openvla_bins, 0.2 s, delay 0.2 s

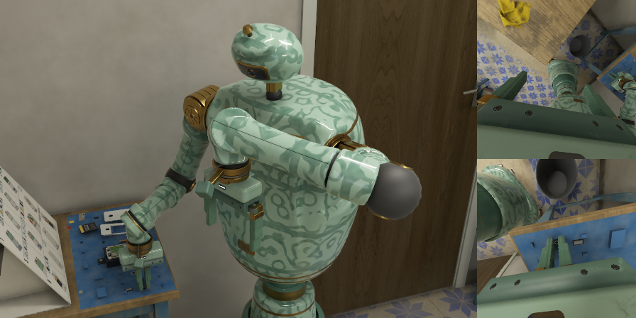R -260 346 1647, 1 89 45, -94 16 -30, 9. L -11 137 1138, 1 89 46, -69 -32 64, 110. Base. Camera 1074, -1 -89 -45

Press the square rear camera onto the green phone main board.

126 118 125 128 128 128 19 128 128 128 128 128 128 255 128 128 128
